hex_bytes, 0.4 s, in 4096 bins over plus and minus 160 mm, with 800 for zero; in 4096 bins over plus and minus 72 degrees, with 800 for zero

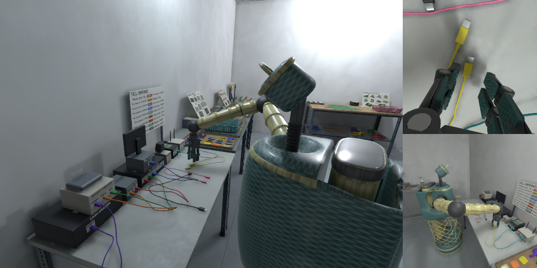R -41 623 1353, 0 100 0, -66 0 75, 43. Base. Camera 1474, 1 31 95, 100 -2 0

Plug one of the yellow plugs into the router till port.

7E87E08407F47F27F2AF5800800800
